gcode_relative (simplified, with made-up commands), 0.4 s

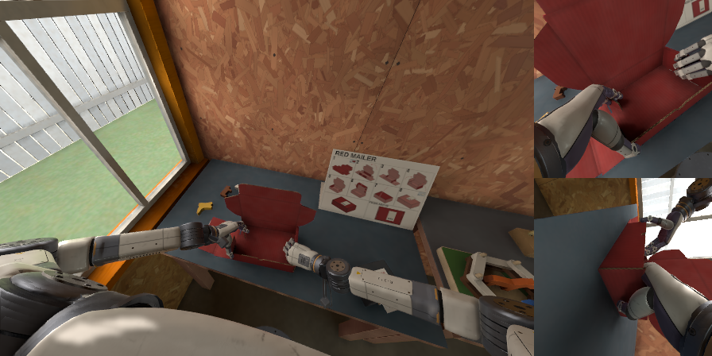R 438 -1 22, 64 19 -74, -16 98 10, 9, tips 9 33 123, 20 57 124, 4 58 124, -13 58 122, -29 60 109. L 390 217 60, -6 -35 -93, -99 14 1, 96, tips 15 9 122, 21 -105 125, 4 -107 125, -14 -106 122, -28 -104 103. Camera 123 23 749, 67 20 -72, 28 -96 0

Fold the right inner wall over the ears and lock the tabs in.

T1 G91 G1 X-0.2 Y0.0 Z-0.3 A0.0 B0.0 C0.0 S0.0
T1 M100 (thumb) 2.8 3.2 -0.8
T2 G91 G1 X0.0 Y-0.1 Z0.0 A0.0 B0.0 C0.0 S85.5
